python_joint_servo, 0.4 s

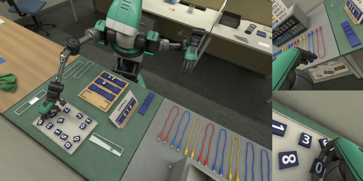R joints 121 21 -114 43 79 -61 60, 807 -268 6, 0 0 -100, 85 -53 0, 17, tips 17 23 106, 17 68 108, 6 43 74, -10 40 66, -21 39 59. L joints 131 123 -57 125 108 -100 6, 301 459 215, 0 0 -100, -100 0 0, 96, tips 15 12 123, 21 -106 124, 4 -106 125, -13 -107 122, -28 -104 102. Torso joints 85. Base. Camera 1047 261 821, -59 -8 -81, -25 96 9
right.servo_j([2.104, 0.372, -1.985, 0.743, 1.387, -1.073, 1.049])
right.gripper.move(0.017)
right.move_thumb(0.017, 0.023, 0.106)
right.move_index(0.017, 0.068, 0.108)
right.move_middle(0.006, 0.043, 0.074)
right.move_ring(-0.010, 0.040, 0.066)
right.move_little(-0.021, 0.039, 0.059)
left.servo_j([2.290, 2.143, -0.995, 2.174, 1.894, -1.740, 0.105])
left.gripper.move(0.096)
left.move_thumb(0.015, 0.012, 0.123)
left.move_index(0.021, -0.106, 0.124)
left.move_middle(0.004, -0.106, 0.125)
left.move_ring(-0.013, -0.107, 0.122)
left.move_little(-0.028, -0.104, 0.102)
torso.move(0.085)
base.move(0.000, 0.000, 0.000)

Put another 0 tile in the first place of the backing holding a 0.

right.servo_j([2.180, 0.430, -1.974, 0.883, 1.366, -1.126, 1.090])
right.gripper.move(0.002)
right.move_thumb(0.017, 0.030, 0.105)
right.move_index(0.018, 0.061, 0.105)
right.move_middle(0.006, 0.043, 0.068)
right.move_ring(-0.010, 0.040, 0.060)
right.move_little(-0.020, 0.040, 0.055)
left.servo_j([2.291, 2.145, -0.993, 2.174, 1.895, -1.741, 0.105])
